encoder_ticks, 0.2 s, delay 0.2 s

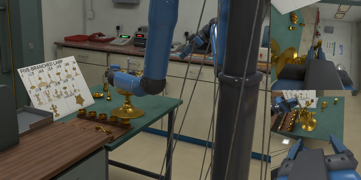R joints 45 -9 139 48 -110 -54, 384 -301 323, 58 40 -71, 56 -83 0, 94. L joints -14 3 84 85 -25 -2, 608 -16 233, 77 -63 -10, 2 -13 99, 15. Torso joints 729. Base. Camera -761 1186 673, 68 -68 -28, -70 -71 2
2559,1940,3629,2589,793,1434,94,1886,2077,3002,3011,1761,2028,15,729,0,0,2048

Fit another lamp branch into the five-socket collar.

2559,1940,3628,2589,793,1434,94,1885,2081,2980,3044,1763,1992,0,729,0,0,2048
